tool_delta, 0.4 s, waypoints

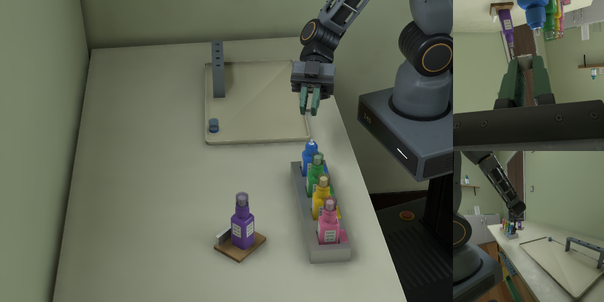R 157 916 1433, -20 47 -86, 97 -2 -24, 14. Base. Camera 1082, -2 58 81, 100 3 0

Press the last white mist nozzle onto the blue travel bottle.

R490516530491499495486 B500500500
